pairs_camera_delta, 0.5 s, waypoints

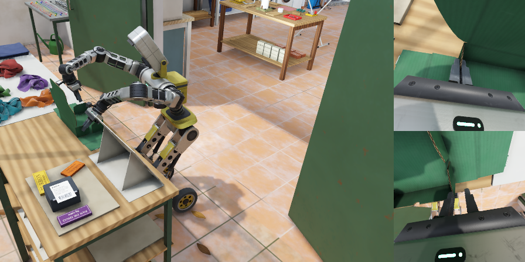R -730 -198 2089, 15 76 63, -63 -41 66, 25. L -639 -14 1897, -62 79 -4, -62 -46 64, 2. Base. Camera 1114, 6 -84 -55

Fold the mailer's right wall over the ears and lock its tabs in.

R: position x=-93 y=-55 z=+41 rotation rx=-17.5 ry=+1.9 rz=-0.7 grip=-22 | L: position x=+1 y=+3 z=+1 rotation rx=+1.3 ry=-0.7 rz=+1.2 grip=-2 | base forward=+0 left=+0 turn_left=+0.0
